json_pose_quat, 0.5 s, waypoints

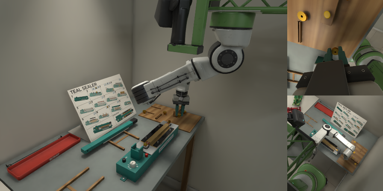R 571 -257 78, 0 0 -100, -86 -50 0, 22. Base. Camera 208 762 617, 49 -79 -37, -84 -54 3
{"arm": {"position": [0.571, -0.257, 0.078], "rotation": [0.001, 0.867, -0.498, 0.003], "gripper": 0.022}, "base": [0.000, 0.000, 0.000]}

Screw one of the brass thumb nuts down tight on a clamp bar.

{"arm": {"position": [0.581, -0.188, 0.145], "rotation": [0.000, 0.937, -0.349, 0.001], "gripper": 0.000}}
